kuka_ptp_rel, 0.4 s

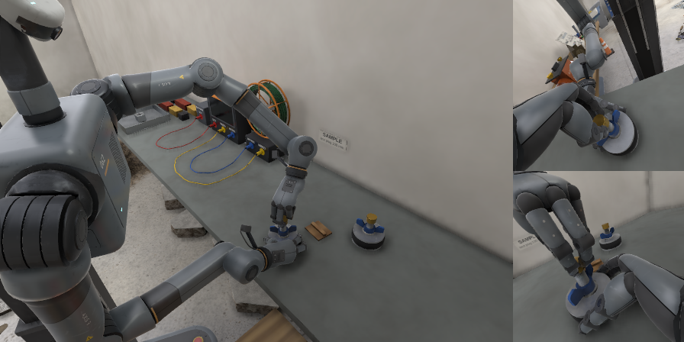R joints -13 2 -32 97 -7 -22 72, 514 12 879, 30 78 -55, 94 -35 1, 89, tips 17 -8 123, 28 96 125, 6 98 125, -14 43 56. L joints 92 32 -127 65 -13 63 53, 518 31 958, 0 0 -100, 72 69 0, 20, tips 17 -29 123, 25 -65 125, 6 -65 124, -13 -42 57. Torso joints 770. Base. Camera 286 -588 1595, 21 80 -57, 96 -29 -6

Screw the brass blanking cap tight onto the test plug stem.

R: PTP_REL {A1 -0.05, A2 -0.05, A3 -0.04, A4 0.20, A5 -0.10, A6 -0.18, A7 0.00}
R: GRIP(74.1)
R: SET_index({index_x 1.0, index_y 0.1, index_z -0.2})
L: PTP_REL {A1 -1.00, A2 -15.88, A3 -0.02, A4 -20.64, A5 -16.46, A6 25.50, A7 -32.03}
L: GRIP(5.4)
SET_torso({t1 -1.0})
